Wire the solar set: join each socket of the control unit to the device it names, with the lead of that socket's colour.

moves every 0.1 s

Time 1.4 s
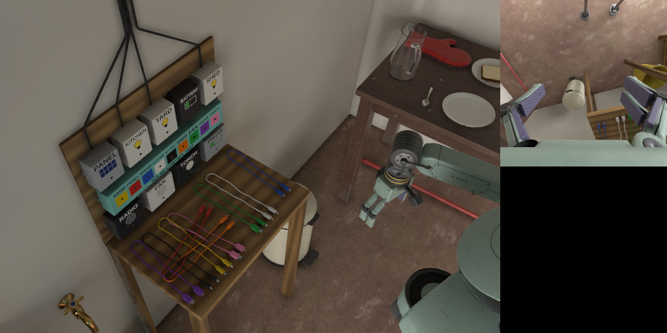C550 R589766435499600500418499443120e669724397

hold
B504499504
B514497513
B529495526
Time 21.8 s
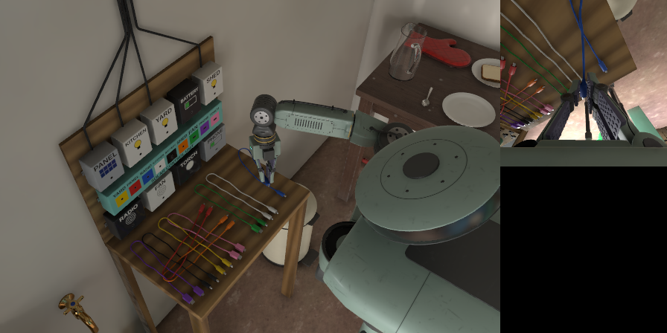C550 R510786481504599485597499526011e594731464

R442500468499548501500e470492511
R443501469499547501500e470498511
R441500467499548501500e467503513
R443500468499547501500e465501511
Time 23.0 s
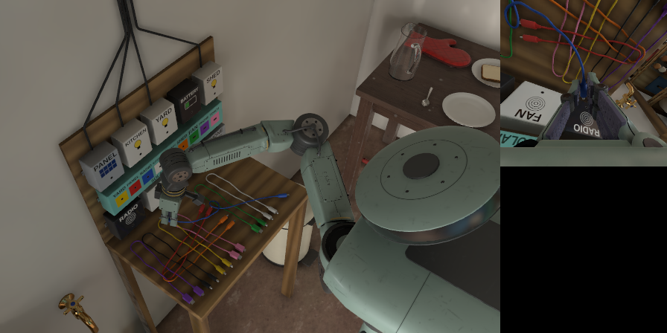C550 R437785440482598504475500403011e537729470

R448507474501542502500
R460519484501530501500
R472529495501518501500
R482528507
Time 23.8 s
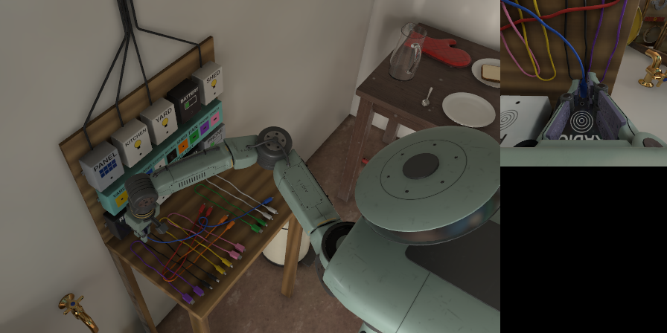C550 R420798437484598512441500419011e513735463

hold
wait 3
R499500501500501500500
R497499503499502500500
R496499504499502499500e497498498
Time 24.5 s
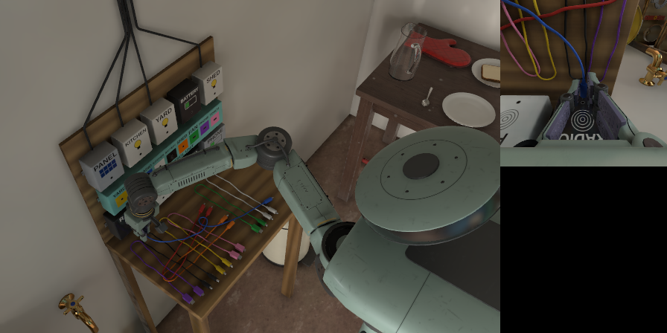C550 R419797438484598512439500420011e513735463

R496499504e496497497
R496500504
R496501504
R495500504
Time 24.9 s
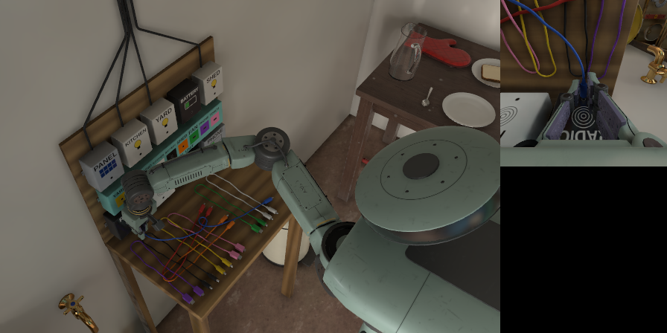C550 R417797439485598512439500421011e512734462

R495500503
R495499504
R494500505
R493500506
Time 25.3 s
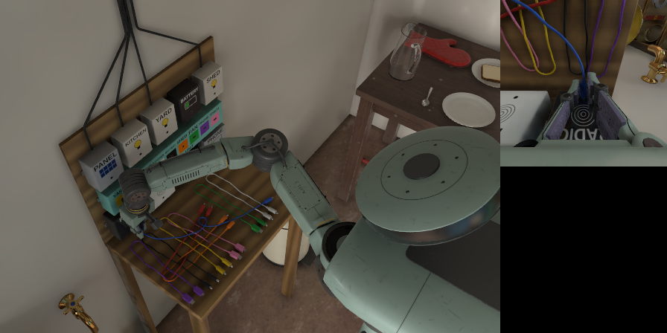C550 R416797440486598511439500421011e510735462

R492499506
R492500506
R492500506
hold
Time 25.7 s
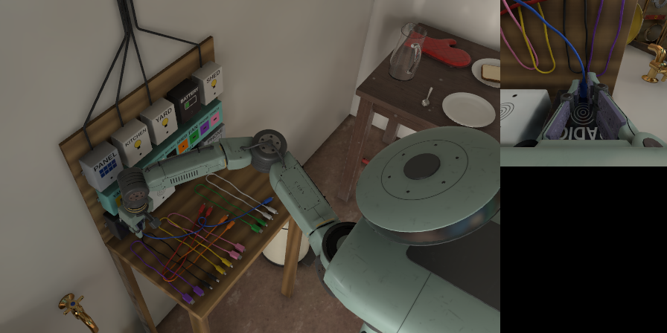C550 R415797441486598511439500421011e510736461

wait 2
R498500502500500501511
R500498500500500500500
R504490499500501500500
R510481500500505500500
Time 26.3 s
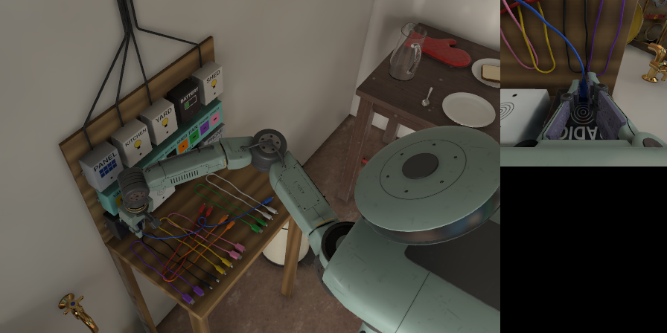C550 R416797441486598511439500421013e510735462

R526479508500519499500e519481504
R541486519499534499500e531480509
R552495527498545499500e538492515
R555499530498548499500e541502517
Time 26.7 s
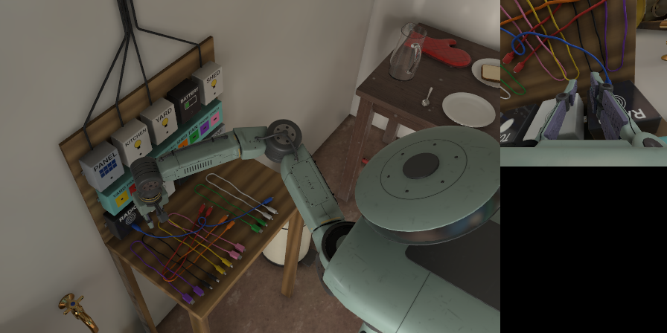C550 R427790445490599514417500444023e521729465

R556501531498550499500e543500515
R554502529498548500500e543496511
R548511525499542500500e538497508
R538521521499534499500e529502506
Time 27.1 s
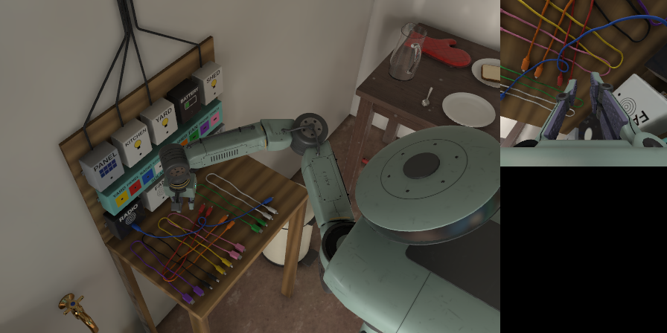C550 R451791459501599515401499514023e538729471

R522526513499520499500
R509524505499508499500
R502516500
R500507500500500500500
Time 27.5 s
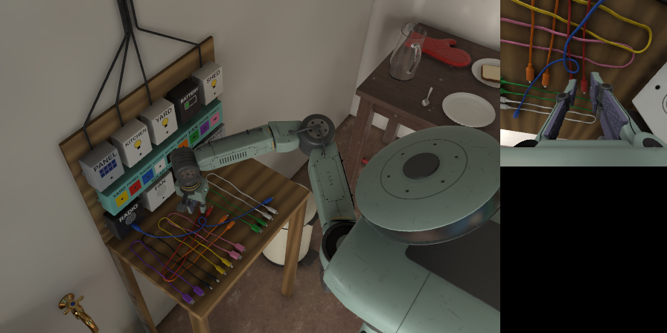C550 R457801462505599513405500533023e542732472

hold
hold
hold
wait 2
R499507498495499502493
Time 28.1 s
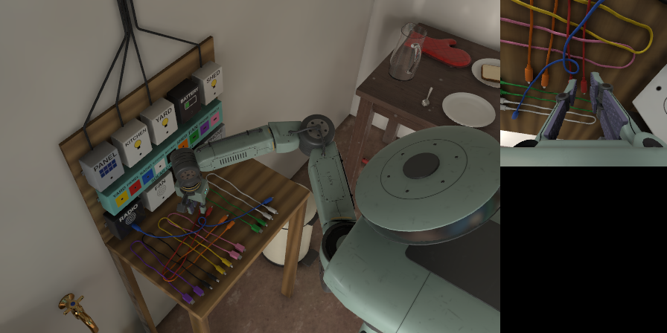C550 R457801462504599513405500532023e542732472

R498514496491498503492
R499518497492499503500
R499515499496499501511
R500509500
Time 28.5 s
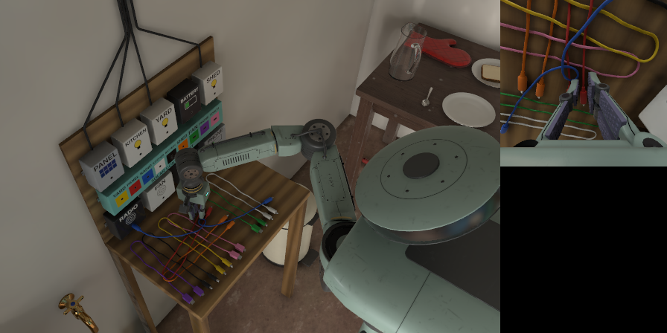C550 R457807461501600504405500530016e545738474

R500504500
hold
R501500500
R503500504502500500497
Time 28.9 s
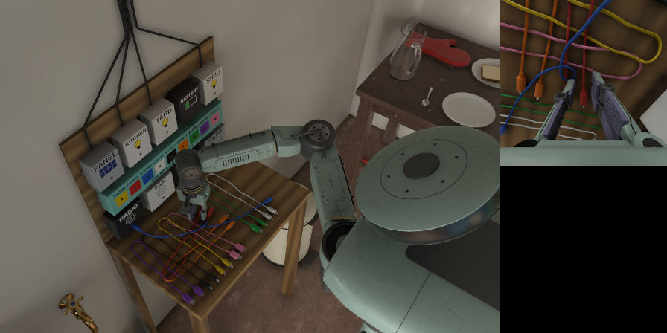C550 R457808461501600504405500530027e545739474

R505500508505500499495e502491498
R504502510506500498500
R501504509505500498500
R500504506
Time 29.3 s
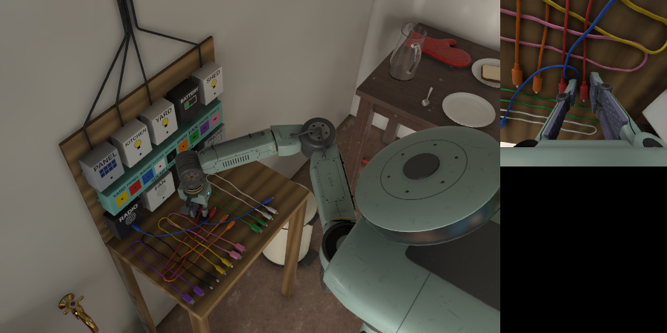C550 R458808464504599510405500530022e544737474

hold
hold
hold
R500503501501500500479
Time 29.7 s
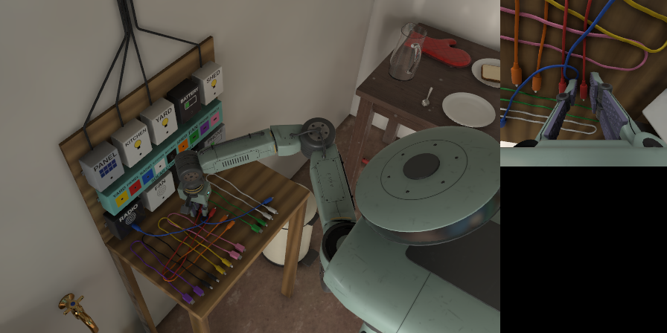C550 R458808464504599510405500530022e544737474

hold
hold
hold
hold
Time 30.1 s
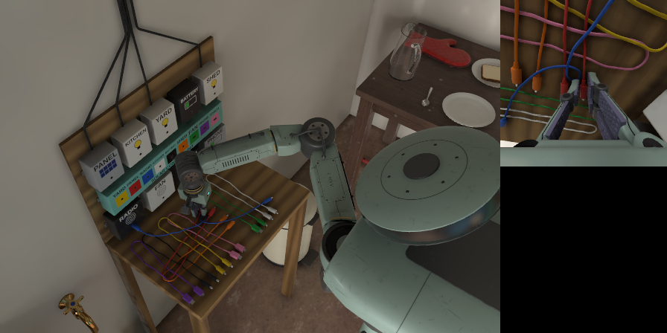C550 R458808465504599511405500530012e544736474

hold
hold
hold
hold
hold
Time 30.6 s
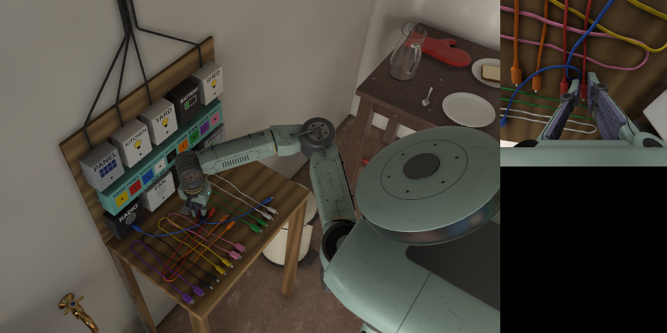C550 R458808465504599511405500530012e544736474

R499491501
R499478501
R500460500e503481495
R498447498500498500500e502475493
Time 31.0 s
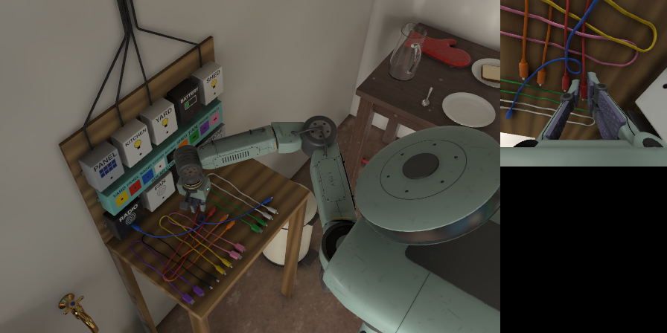C550 R458800465503599511405500530012e545733473

R489442491501486500500e492474491
R479447482502472499500e482479490
R469453475503460499500e474485490
R463456470503453500500e470490490
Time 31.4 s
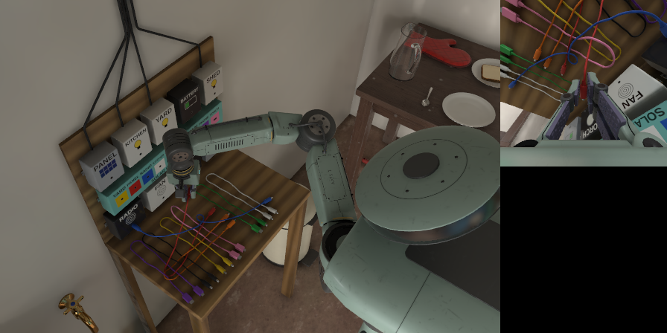C550 R451778459500599514400500497012e539724469

R461458469503450501500e469492489
R462461470503450501500e470494489
R463470474502455501500e471498490
R465482481502462502500e474503492
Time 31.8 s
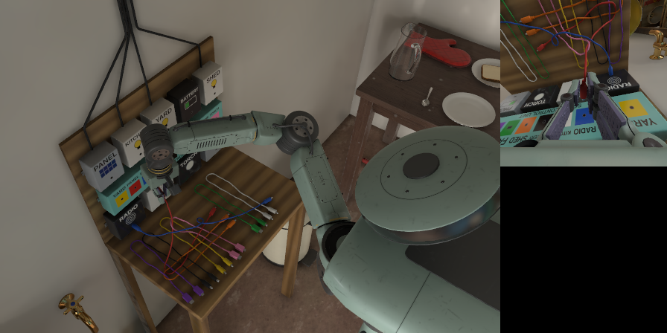C550 R435762447489598513425500434012e526721464

R472498495501477502500
R480507506
R490508508500499500500
hold
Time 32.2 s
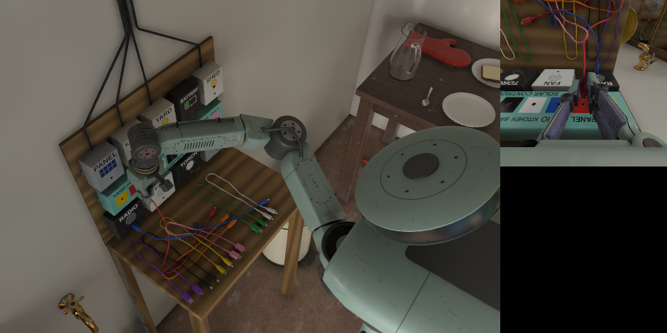C550 R426763447485598511440500420012e520724463

hold
hold
R500500500
hold
hold
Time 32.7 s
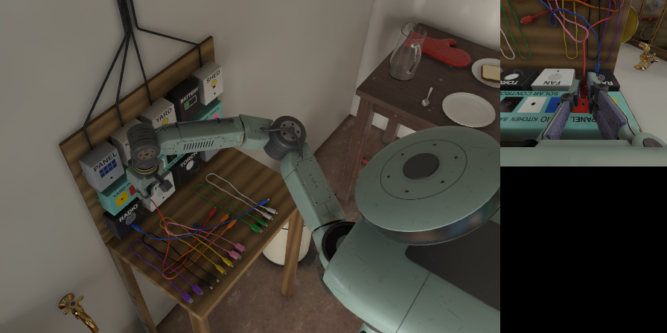C550 R426763447485598512439500420012e520724463

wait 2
R499500501
R498499502
R496498503499500499500
R496498503
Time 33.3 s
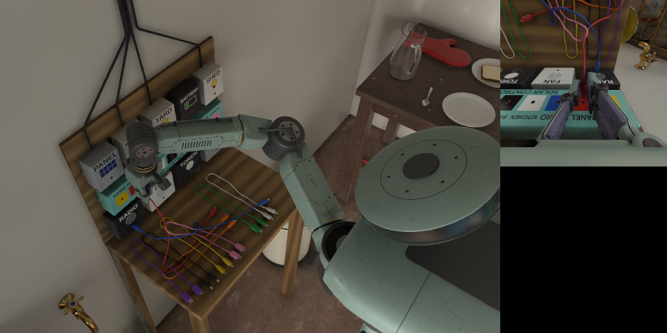C550 R426763447485598511439500421012e519724463

R496500503
R496500504
R495500503
R495500503
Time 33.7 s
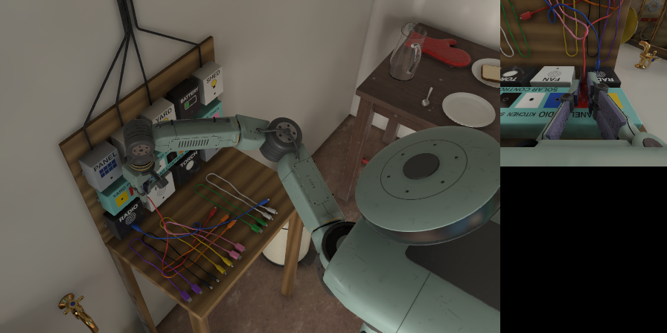C550 R424763448486599511439500421012e517725462

R495500504
R494500505
R493500505
R492500506
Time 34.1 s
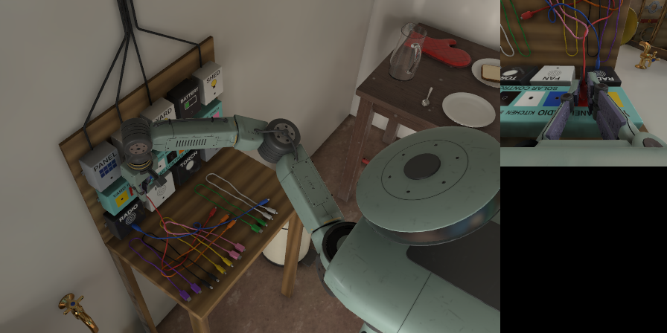C550 R423763449488599510439500420012e516725461

R492500506
hold
R495500504
hold
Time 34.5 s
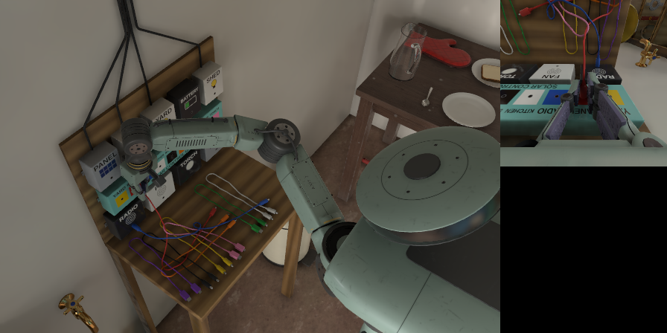C550 R422763450487599511439500420012e516725461

hold
hold
hold
hold
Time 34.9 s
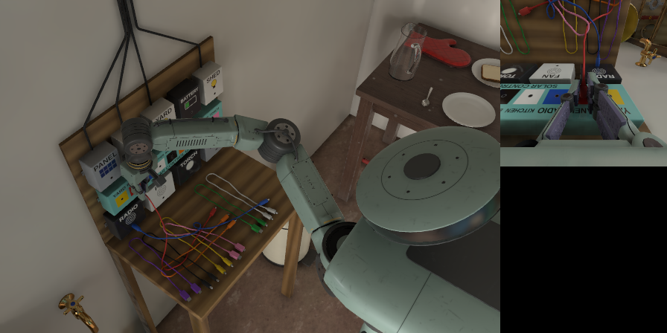C550 R422763450486598511439500421012e516725461

hold
R498501501500500500511
R501499499
R505491497500498499500e504493499
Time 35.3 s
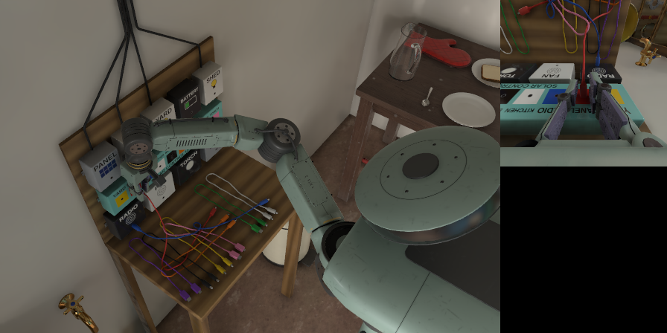C550 R422762450486598511439500421023e516725462

R510483496500494499500e507489499
R520482496500480499500e518494506
R530488497500466499500e528505514
R536495499500457499500e533513518
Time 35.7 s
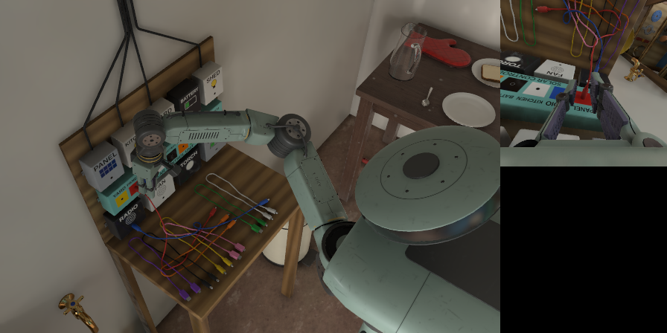C550 R431756448483598506468501405023e523723464

R538498499500453499500e532518518
R538502498499452499500e530521517
R538505499500452499500e528520514
R538511499500452498500e531512510
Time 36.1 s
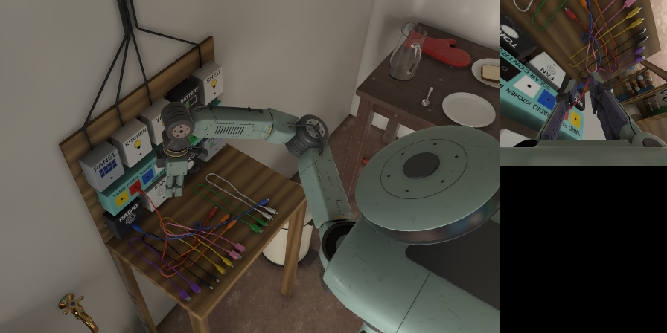C550 R447757448484599495534501406023e536731471

R539516499500452498500e534506507
R539521499500452498500e533507506
R538523499500453499500e533507505
R538525499500453499500e531508504
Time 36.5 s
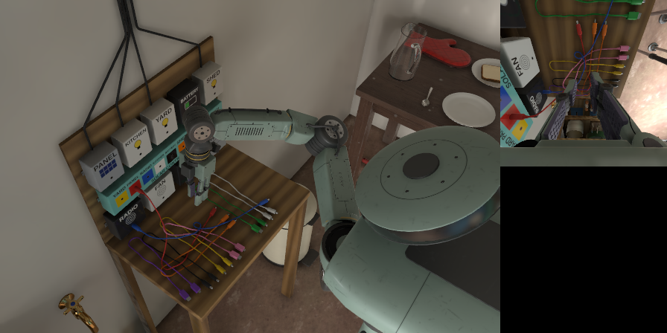C550 R462765448491599487585501447023e549734474

R539526499501453499500e530506502
R539527500501452499500e530504500
R538526500501453499500e528504499
R538527500500452499500e528503498
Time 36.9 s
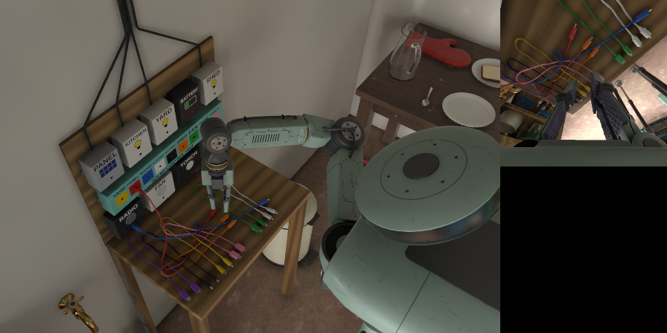C550 R478776447501599486599500511023e562736474

R539528499500451499500e529502497
R538528500500452500500e528503496
R537530500501454500500e529506496
R529538502501466500500e523508496
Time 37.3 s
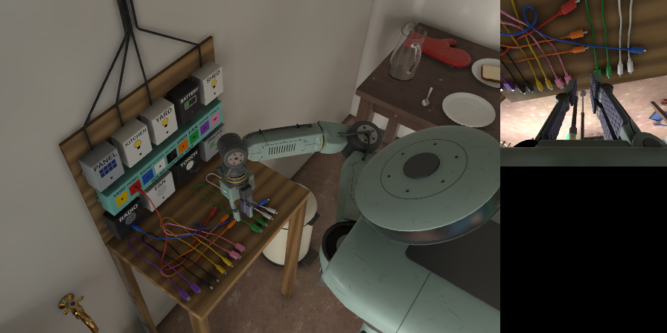C550 R494788447509599490572500569023e574738473

R522544504500477499500e519513498
R518534513499489499500e519516498
R518517521500496500500e522511495
R518506523e522505493
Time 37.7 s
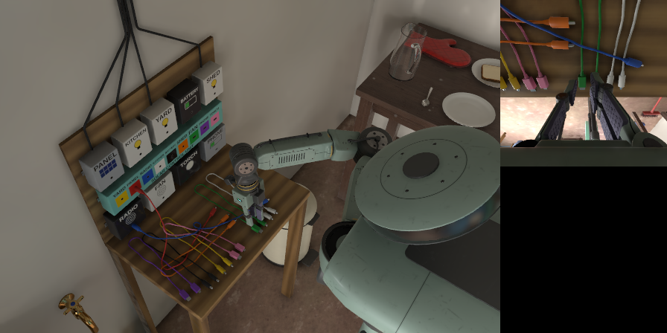C550 R501800453511599491561500579023e583743471

R515502519
R508501511
R503500504
hold
R500500500
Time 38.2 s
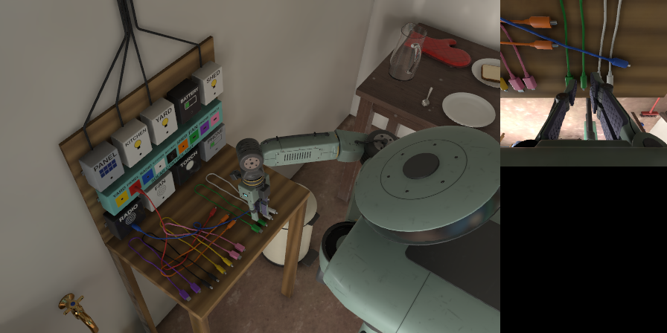C550 R504801457511599491561500579023e587744470

hold
hold
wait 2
R501508500500499500495
R501516500
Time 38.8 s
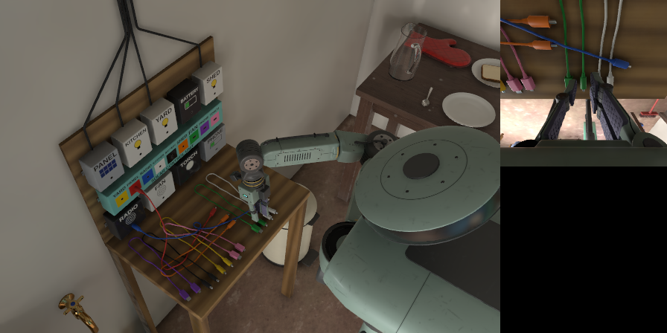C550 R505803457511599492561500579023e587745470

R501520500
R500518500
R500511500
hold
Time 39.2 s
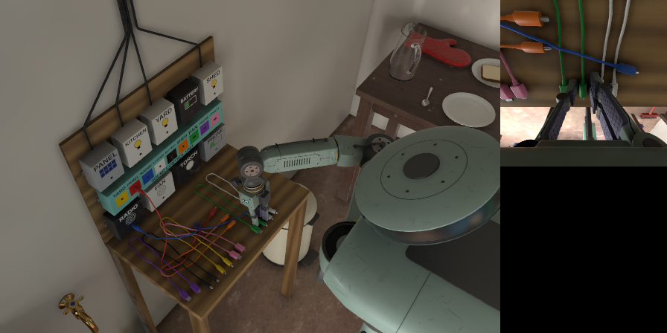C550 R505808457511599492561499579020e588749470

hold
R499502499499500500482
hold
hold
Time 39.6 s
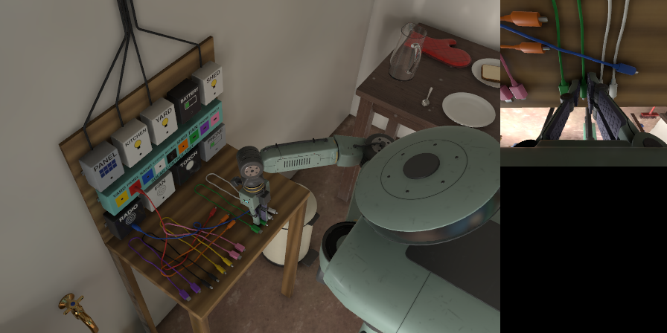C550 R505808458511599492561499579012e588749470

hold
hold
hold
hold
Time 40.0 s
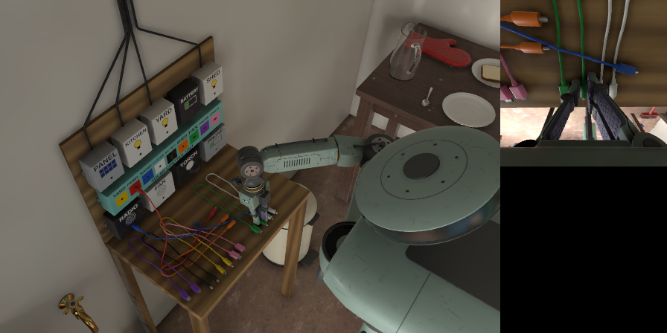C550 R505808458511599492561499579012e588749470

hold
R498492497e498494500
R495482493e495487500
R488479485
R482479478
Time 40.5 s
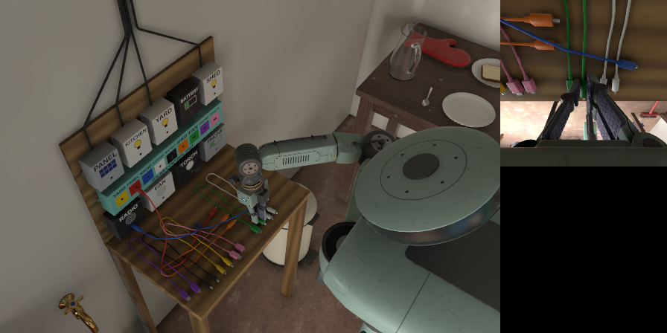C550 R502803455511599492561500579011e585745471

R484468482500502500500
R488453491500506500500e488473499
R485452499499521500500e490467496
R478460503499537500500e487467495
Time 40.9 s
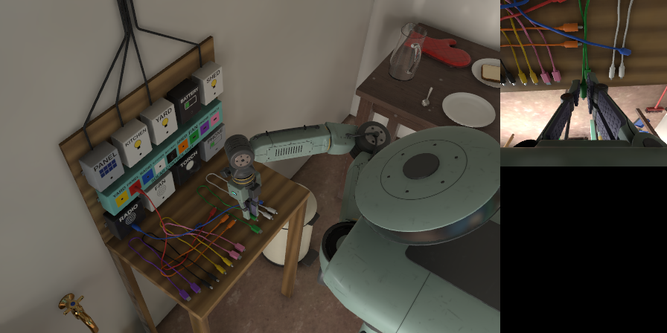C550 R496787450510599491570500571011e579735471

R472471505499546500500e486471495
R470477505499548500500e486473494
R471479505499548500500e486486498
R471480506499549500500e486495501
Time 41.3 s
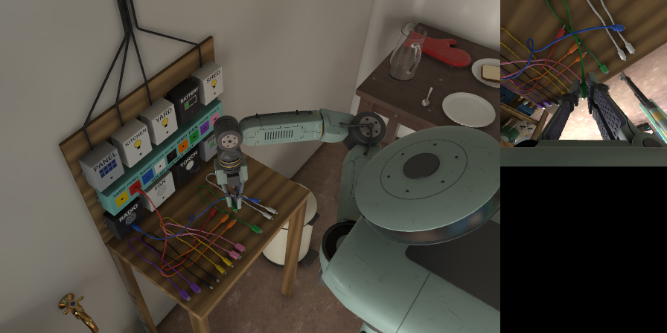C550 R486777451504599485598500521011e572725469

R471480506499548501500e486501503
R470479506499549501500e485500503
R471480505499549501500e485496501
R470480506499550501500e483496501
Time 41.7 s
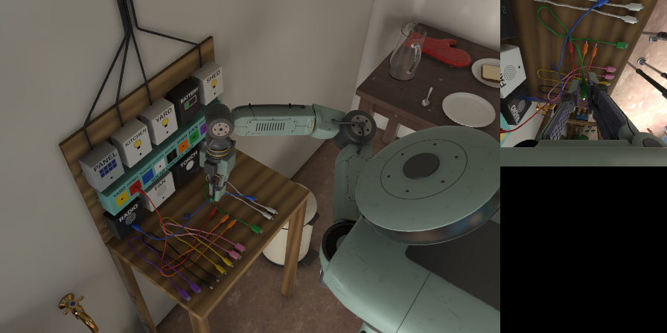C550 R473768454491599485585500447011e566725470

R471481506500549501500e480502503
R471481506500548501500e479500502
R470483506500549501500e477496500
R471485506500549501500e475494498
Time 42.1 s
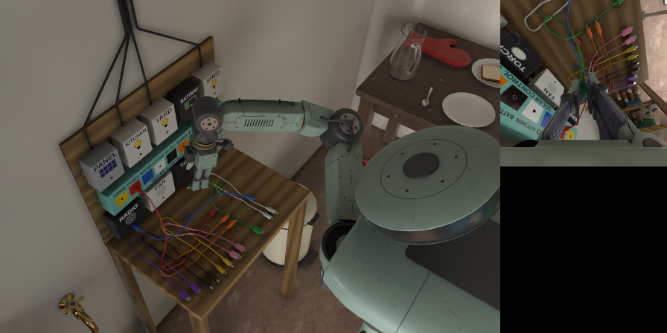C550 R461760456483598494532500405011e557724470

R471487506500549502500e473494497
R472490507500548502500e471496497
R472499507500548502500e470496496
R473511506500545501500e468505499
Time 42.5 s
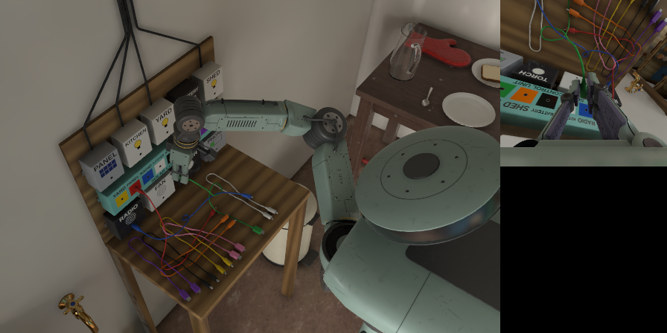C550 R450756459482598505473500404011e545722469

R480526505501531501500e478514503
R488539504501516501500e489520506
R495544503500505501500e499521507
R498543502e502520507
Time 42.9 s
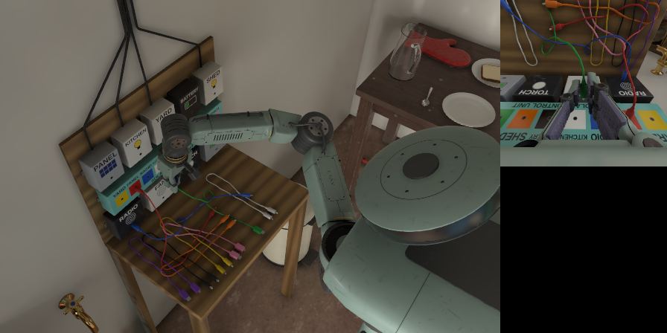C550 R443768461484598512440500420011e539729471

R498543502500500500500
R498544502
R497544502
R497541503e499518504
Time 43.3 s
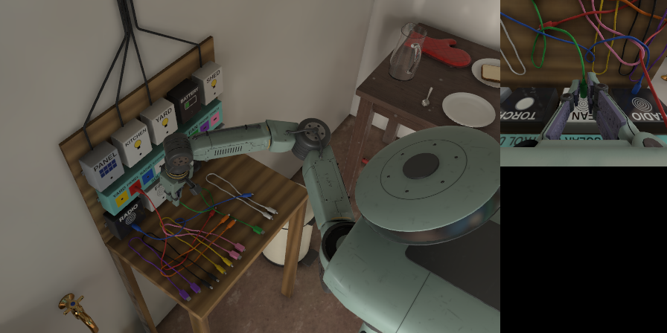C550 R442788461484598512439500420011e539738473

R494532505
R491522507
R493510505
hold
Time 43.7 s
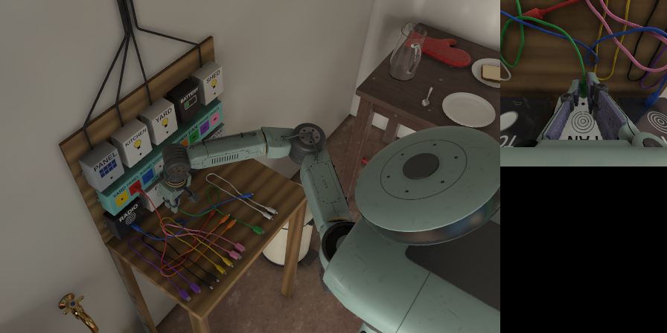C550 R439798464484598512439500420011e537742474

R500499501
hold
hold
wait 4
R499500500
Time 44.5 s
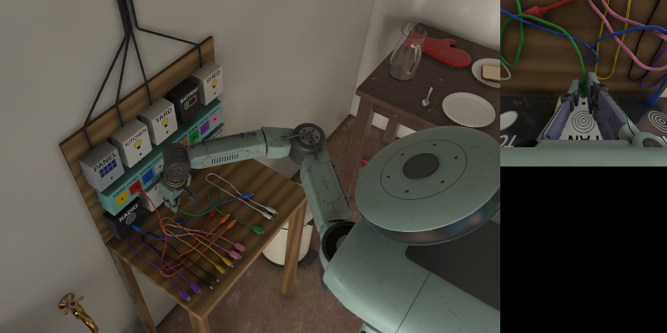C550 R439798464484598512439500420011e537742474

R497499501
R496499503
R495499504
R496500503
